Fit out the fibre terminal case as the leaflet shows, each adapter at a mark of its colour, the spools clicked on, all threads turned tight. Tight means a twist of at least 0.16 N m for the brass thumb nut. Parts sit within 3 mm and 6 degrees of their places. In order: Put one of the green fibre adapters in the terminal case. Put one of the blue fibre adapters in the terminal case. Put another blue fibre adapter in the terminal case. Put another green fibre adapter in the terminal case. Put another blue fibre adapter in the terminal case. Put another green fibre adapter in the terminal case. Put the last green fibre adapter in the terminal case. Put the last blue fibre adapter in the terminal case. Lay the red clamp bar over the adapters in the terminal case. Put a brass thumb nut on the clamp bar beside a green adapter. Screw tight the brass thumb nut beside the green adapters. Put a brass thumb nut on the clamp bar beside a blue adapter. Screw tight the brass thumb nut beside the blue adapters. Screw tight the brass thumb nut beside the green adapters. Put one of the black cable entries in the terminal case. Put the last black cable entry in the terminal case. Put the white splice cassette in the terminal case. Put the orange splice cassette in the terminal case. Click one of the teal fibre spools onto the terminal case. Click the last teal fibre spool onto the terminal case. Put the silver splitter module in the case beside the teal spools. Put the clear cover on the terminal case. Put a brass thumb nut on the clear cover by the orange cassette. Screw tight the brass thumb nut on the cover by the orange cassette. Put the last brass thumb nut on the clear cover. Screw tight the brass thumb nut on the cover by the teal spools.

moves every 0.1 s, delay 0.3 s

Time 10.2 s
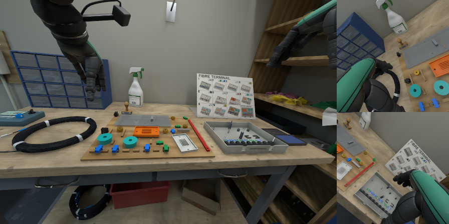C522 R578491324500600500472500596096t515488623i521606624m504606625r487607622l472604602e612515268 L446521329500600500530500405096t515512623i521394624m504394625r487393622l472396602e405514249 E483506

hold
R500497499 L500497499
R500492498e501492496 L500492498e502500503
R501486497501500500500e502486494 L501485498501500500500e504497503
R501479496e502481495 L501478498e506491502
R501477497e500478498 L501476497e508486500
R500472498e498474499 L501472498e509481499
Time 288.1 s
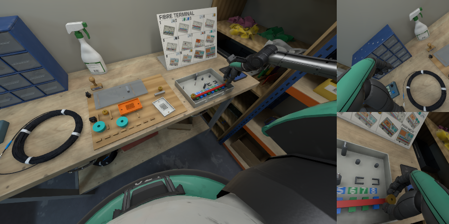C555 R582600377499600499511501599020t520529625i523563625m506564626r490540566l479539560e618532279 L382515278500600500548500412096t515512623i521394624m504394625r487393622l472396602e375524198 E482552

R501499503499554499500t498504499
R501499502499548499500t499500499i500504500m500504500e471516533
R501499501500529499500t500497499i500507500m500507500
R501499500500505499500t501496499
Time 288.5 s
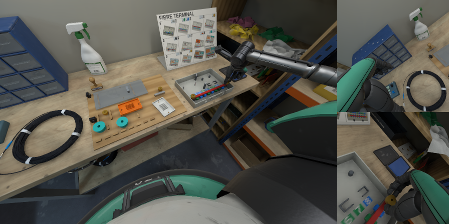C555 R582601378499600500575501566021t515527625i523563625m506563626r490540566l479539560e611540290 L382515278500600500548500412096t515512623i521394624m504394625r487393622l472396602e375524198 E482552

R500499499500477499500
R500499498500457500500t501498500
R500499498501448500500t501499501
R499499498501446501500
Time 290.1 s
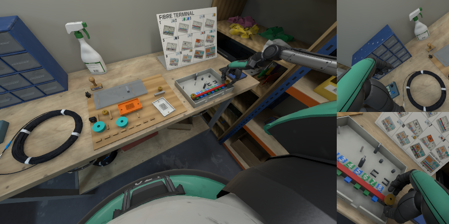C555 R582601377501600499444501583032t515523625i523570625m506570626r490540566l479539560e618533280 L382515278500600500548500412096t515512623i521394624m504394625r487393622l472396602e375524198 E482552

R501500502501446500500
R501501500500455499500
R500500500499476499500
R500500499
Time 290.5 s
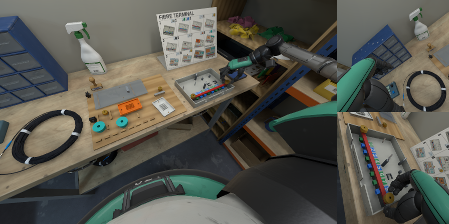C555 R582601377500600500405500530032t515523625i523570625m506570626r490540566l479539560e608541293 L382515278500600500548500412096t515512623i521394624m504394625r487393622l472396602e375524198 E482552

hold
R501500499500500499500
R501500499t500506500i500495500m500494500
R500500497
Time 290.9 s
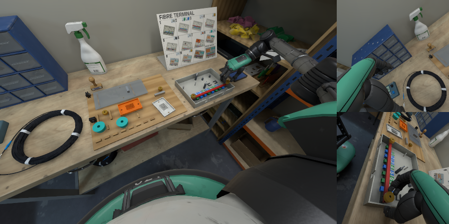C555 R583601377499600500402499481032t515523625i523570625m506570626r490540566l479539560e597544304 L382515278500600500548500412096t515512623i521394624m504394625r487393622l472396602e376524198 E482552

R499500495t500506500i500495500m500494500
R500500496500501500500t500502499i500499499m500499499
R501500498500511500500t501508498i500497499m500497498r500500498l500500498
R500500499500530500500r500500497e530492471
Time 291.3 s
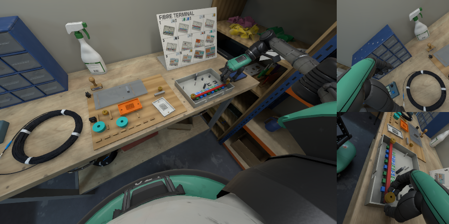C555 R583601376500600500402500480024t515527625i524567626m506566626r490540566l479539560e597544303 L382515278500600500548500412096t515512623i521394624m504394625r487393622l472396602e375524198 E482552

R500499499500546500500t501510497i499496499m500495498l501500497
R499499498500553501500t503515495i499494498m500493497r500500497
R499498498500552502500t505517495i499493498m500492497r500500497l501501497
R498498497500548502500t508517495
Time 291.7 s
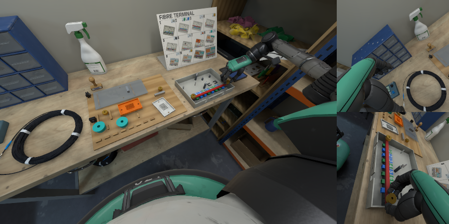C555 R583601376501600500400501499019t514530624i524564625m506565625r490540565l479540558e604543297 L382515278500600500548500412096t515512623i521394624m504394625r487393622l472396602e375524198 E482552

R498498498500545501500t507514496i499491498m499492498r500500497l500500498
R497498498500541501500t506513496r500500497l500500498
R496498498500539501500t505512497m500493498l500500498
R496498498500538500500t505510497i498493498m500494498r499501497l500500498
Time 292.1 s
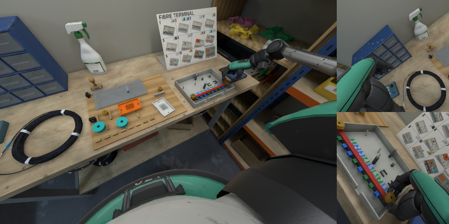C555 R583601376501600500419501559015t510534623i524565625m506563624r491540562l479540556e616535282 L382515278500600500548500412096t515512623i521394624m504394625r487393622l472396602e375524198 E482552

R496499499500539500500t505508498i499495498m500496498l500501498
R496499499500540500500t505505499i499496499m500497499
R497499500500543500500t505503499i500497499m500498499r500501499
R497499501500548500500t504502500r500502500
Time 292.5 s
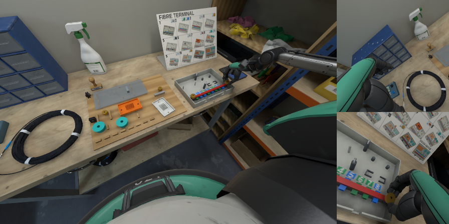C555 R582601375500600499472501596014t510534623i524564625m506563625r491540558l479540553e619531276 L382515278500600500548500412096t515512623i521394624m504394625r487393622l472396602e375524198 E482552

R498499502500552499500
R499498502500554499500t503506499i499496499m500497499e480521533
R499498502500554499500t503508498m500496499r500501499
R500498503499553499500t502509498
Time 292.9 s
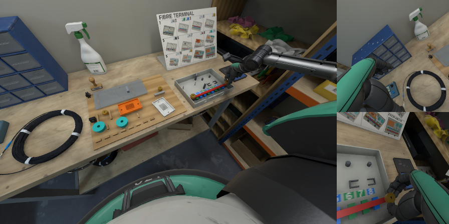C555 R582601376499600500533501594016t511533623i524565625m506563625r490542557l479541552e617534280 L382515278500600500548500412096t515512623i521394624m504394625r487393622l472396602e375524198 E482552

R500498503499542499500t502505499i500499500m500498500
R500498502500523499500t501500500i500501500m500501500r500500501
R500498501500496499500t502499500i500502500m500502500
R500498501500470500500t502498500i500503500m500502499
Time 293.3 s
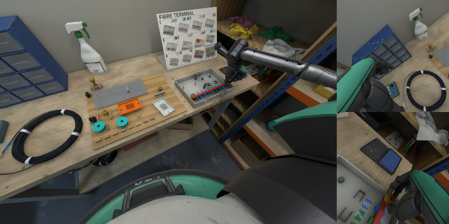C555 R582600376499600500589501546016t510532623i524563625m506562625r490543556l479541552e608542293 L382514278500600500548500412096t515512623i521394624m504394625r487393622l472396602e375524198 E482552

R500499499500453500500t502498500i500503500m500502500
R500499498501447500500t501498500i501503500m500503500
R499499498501446501500t500497500m500504500
R499499498501447501500t500498500i500501500m500503500
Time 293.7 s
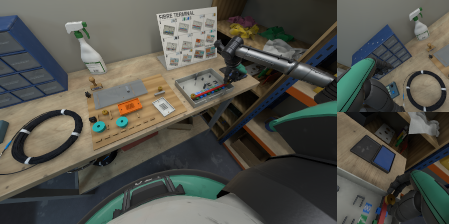C555 R582600376500600500589500545020t510529624i524565625m506564625r490543557l479541552e608542293 L382515278500600500548500412096t515512623i521394624m504394625r487393622l472396602e375524198 E482552

R499499499501449501500t502497500i500501500m500502500r500499502l500500502
R500500499501454501500t503498500i499502500m500501500r500497504l500499503
R502499500501458501500
R502499500501460501500t502499501r500499502l501498503
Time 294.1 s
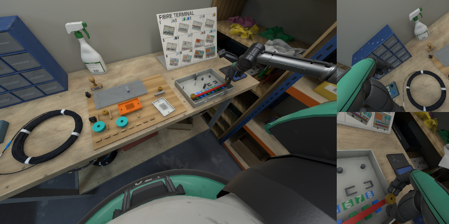C555 R582600376500600499534500594026t511526624i525568625m506568625r490543557l479541552e617534281 L382514278500600500548500412096t515512623i521394624m504394625r487393622l472396602e375524198 E482552

R502499501501461501500i500501501m500501501r500500502l501498503
R502500501501462501500r500500502l501499503
R501499502501460501500t501500500r500500502l500500502
R501499502501457500500r500500502l500500502
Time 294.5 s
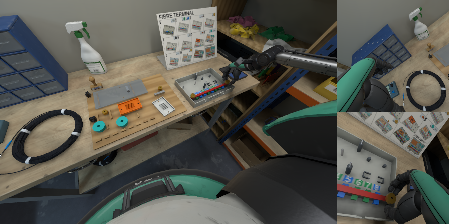C555 R582600375501600499472501596030t513524624i524569625m506569625r490540561l478540555e619530276 L382514278500600500548500412096t515512623i521394624m504394625r487393622l472396602e375524198 E482552

R500500501501453500500r500500502e484517529
R501501500501449500500r500500502l500500502
R501499501501446500500r500500502
R501501501500447499500t500501500i500498500m500498500
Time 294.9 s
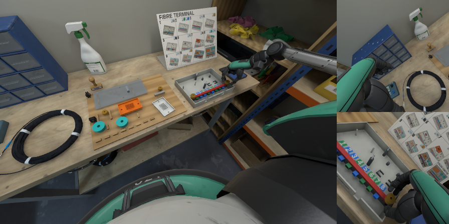C555 R582600375500600500424500565031t514524625i524570626m506570626r490540564l479539558e617535282 L382514278500600500548500412096t515512623i521394624m504394625r487393622l472396602e375524198 E482552

R500501500499462499500t500505500i500494500m500494500
R499501499499482499500i500494500
R501501499t500505500i500495500m500495500
R501501499500502499500t501505499i500496499m500497499
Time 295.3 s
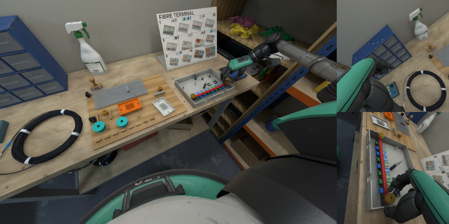C555 R583600375499600501400499505031t515524624i524570626m506570626r490540566l479539560e604542298 L382514278500600500548500412096t515512623i521394624m504394625r487393622l472396602e375524198 E482552

R501501499499517499500t501510497i499494498m500494497r500500497l500501498
R501500500499536500500t500501500i500499499m500498499r499500500l501500500
R501499499500549500500t500498500m500499500
R500499499500554501500t503503500i499498500m500498500r500500501
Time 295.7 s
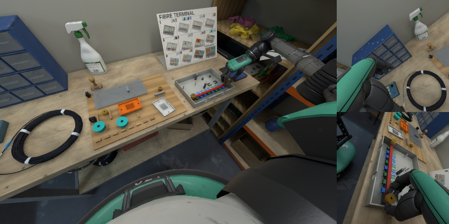C555 R582600375499600501402500481020t515529624i524564626m506565626r490540566l479539560e599543302 L382514278500600500548500412096t515512623i521394624m504394625r487393622l472396602e375524198 E482552

R499499498500551501500t504509498i499495499m500496498r500501498l500500498
R498499498500547501500t505514497i499493498m500493497r500500497
R497499498500543501500t508503500i499498499m500499499r500500501l500500501
R498499498500541501500t506499501i499498500m500500501r500500502l500500502
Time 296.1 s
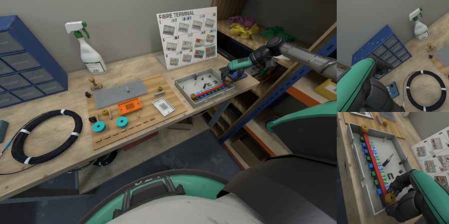C555 R583601376501600500409501541023t511527624i524565625m506565626r490540566l479539560e613539287 L382514278500600500548500412096t515512623i521394624m504394625r487393622l472396602e375524198 E482552

R497498498500539501500t506499501m500501501r500500502
R497499499500538500500
R498500500500539500500
R499500501500541500500
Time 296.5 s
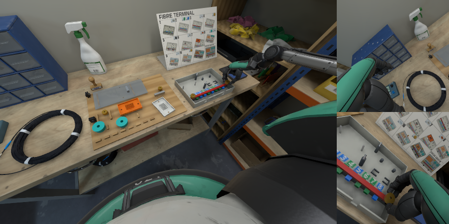C555 R583601375500600499450501587019t513530624i524565625m506563625r490540566l479539559e619531277 L382514278500600500548500412096t515512623i521394624m504394625r487393622l472396602e375524198 E482552

R500500501500545499500
R501500501500550499500i500498499m500498499
R500500501500552499500m500498499e484518529
R500499502499553499500t499502499m500497499
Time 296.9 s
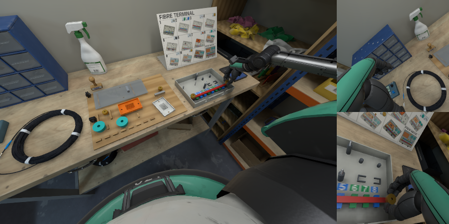C555 R582600376499600499505501600019t517530625i524563626m506565626r490540566l479539560e619531277 L382514278500600500548500412096t515512623i521394624m504394625r487393622l472396602e375524198 E482552

R500498502499553499500
R501499501499552499500t499501499i500501500m501500500
R500499501499537499500t500497499i500507500m501507500
Rt501497499i500508500m500508500
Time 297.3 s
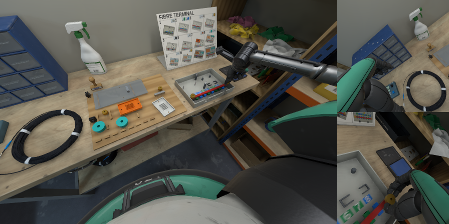C555 R582600376499600500570500571019t516528625i524562625m506564625r490540566l479539560e613538287 L382514278500600500548500412096t515512623i521394624m504394625r487393622l472396602e375524198 E482552

R500500500500487500500t501496499
R500500499500463501500t500498500m499502500
R500499497500450501500
R499499497500446500500
